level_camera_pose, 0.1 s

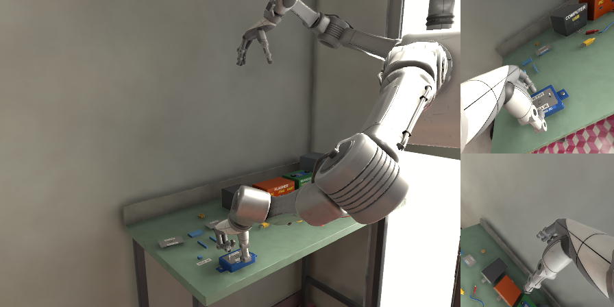R 87 -42 1257, 0 100 0, -82 0 58, 104, tips 9 -10 133, 25 112 135, 7 113 135, -11 113 131. L 6 498 856, 10 99 9, 61 1 -79, 29, tips 15 -20 122, 17 -82 123, 7 -47 80, -11 -43 71. Camera 522, 0 23 97, 100 2 0
R522490564500600500418500558104t500500500i500500500m500500500r500500500 L502624464510599509561501421029t500500500i500500500m500500500r500500500

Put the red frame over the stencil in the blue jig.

L502622464
